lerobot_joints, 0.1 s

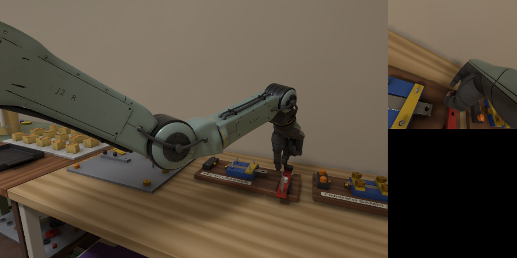R joints 32 50 58 11 -72 -17, 773 -375 62, 0 0 -100, 96 -27 0, 19, tips 20 29 149, 20 82 150, 8 52 89, -13 49 80. Torso joints 577. Base. Camera -16 -432 362, 87 43 -24, 44 -90 0
{"j1.pos": 32.4, "j2.pos": 50.3, "j3.pos": 57.7, "j4.pos": 10.7, "j5.pos": -72.2, "j6.pos": -17.0, "grip.pos": 16, "thumb_x.pos": 19.6, "thumb_y.pos": 29.2, "thumb_z.pos": 148.6, "index_x.pos": 20.3, "index_y.pos": 82.5, "index_z.pos": 150.3, "middle_x.pos": 8.2, "middle_y.pos": 52.2, "middle_z.pos": 89.3, "ring_x.pos": -13.5, "ring_y.pos": 48.6, "ring_z.pos": 79.9, "t1.pos": 577.2, "forward.pos": 0.0, "left.pos": 0.0, "turn_left.pos": 0.0}

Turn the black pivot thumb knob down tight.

{"j1.pos": 34.9, "j2.pos": 50.3, "j3.pos": 57.6, "j4.pos": 12.2, "j5.pos": -72.8, "j6.pos": -19.1, "grip.pos": 15, "thumb_x.pos": 20.0, "thumb_y.pos": 30.6, "thumb_z.pos": 148.7, "index_x.pos": 19.9, "index_y.pos": 82.1, "index_z.pos": 150.2, "middle_x.pos": 8.2, "middle_y.pos": 52.2, "middle_z.pos": 89.2, "ring_x.pos": -13.5, "ring_y.pos": 48.6, "ring_z.pos": 79.9, "t1.pos": 577.4, "forward.pos": 0.2, "left.pos": 0.0, "turn_left.pos": 0.1}
